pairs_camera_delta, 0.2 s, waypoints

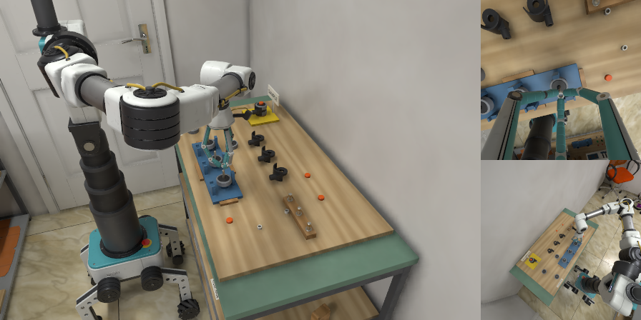R -54 12 1106, 3 81 58, -47 52 -71, 10, tips 0 -11 199, 10 6 199, -10 5 199. Base. Camera 782, -3 -81 -59

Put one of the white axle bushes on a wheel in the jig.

position x=-2 y=+4 z=+9 rotation rx=+0.4 ry=+0.0 rz=+0.0 grip=-10 thumb thumb_x=+0 thumb_y=+5 thumb_z=-1 index index_x=-8 index_y=-4 index_z=-3 middle middle_x=+8 middle_y=-4 middle_z=-3 | base forward=+0 left=+0 turn_left=+0.0
